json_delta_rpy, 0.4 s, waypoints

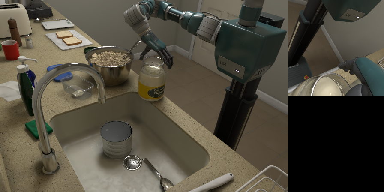R 322 -220 349, -1 0 -100, -56 83 0, 96, tips 15 -23 117, 21 115 120, 4 117 120, -13 117 116, -28 114 95. Camera 942 525 824, -50 -66 -56, -82 57 7

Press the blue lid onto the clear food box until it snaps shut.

{"arm": {"position": {"x": 0.6, "y": -0.7, "z": 42.8}, "thumb": {"thumb_x": 0.3, "thumb_y": -0.5, "thumb_z": 0.5}, "index": {"index_x": 1.0, "index_y": 3.3, "index_z": -2.7}, "middle": {"middle_x": 0.1, "middle_y": -0.3, "middle_z": 0.1}, "ring": {"ring_x": 0.1, "ring_y": 0.1, "ring_z": 0.0}, "little": {"little_x": 0.2, "little_y": -0.5, "little_z": 0.7}}}
